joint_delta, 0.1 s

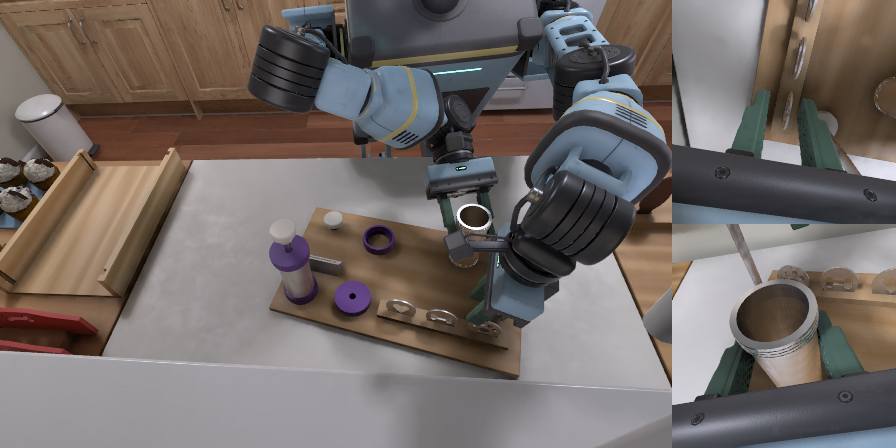R joints 148 6 -117 128 -140 90 -52, 496 2 100, 90 7 -43, 7 -100 -2, 49. L joints 134 -9 -101 26 -59 92 -75, 641 -30 126, -8 -23 -97, -93 36 -1, 26. Torso joints 348. Base. Camera 889 -190 628, -64 -5 -77, 4 99 -9

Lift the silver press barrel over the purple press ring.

R501502500499500498498491 L500500500501500500500500 B500500500
